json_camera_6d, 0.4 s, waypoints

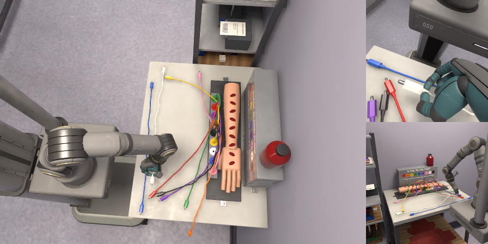R -114 209 1004, 22 72 66, -90 -10 42, 0, tips 13 31 90, 16 46 92, 6 37 55. Base. Camera 1901, -1 -35 -94
{"arm": {"position": [-0.114, 0.209, 1.004], "rotation": [-0.367, 0.685, -0.630, -0.904, -0.102, 0.416], "gripper": 0.000, "thumb": [0.013, 0.031, 0.090], "index": [0.016, 0.046, 0.092], "middle": [0.006, 0.037, 0.055]}, "base": [0.000, 0.000, 0.000]}

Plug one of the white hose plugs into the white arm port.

{"arm": {"position": [-0.051, 0.146, 0.957], "rotation": [-0.738, 0.658, -0.152, -0.281, -0.095, 0.955], "gripper": 0.000, "thumb": [0.015, 0.036, 0.088], "index": [0.017, 0.040, 0.089], "middle": [0.006, 0.037, 0.053]}, "base": [0.000, 0.000, 0.000]}
